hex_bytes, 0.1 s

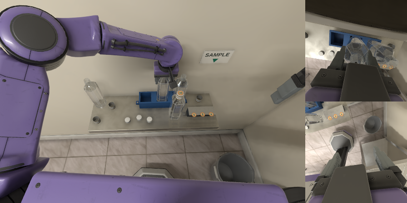R 377 304 196, 0 100 0, 100 0 -5, 94. L 52 502 423, -1 98 22, 100 0 4, 56. Base. Head 3 59. Camera 705, 0 85 52, 100 0 0

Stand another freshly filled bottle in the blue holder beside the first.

8008008008008008000007EE801865800800800763800800800800800
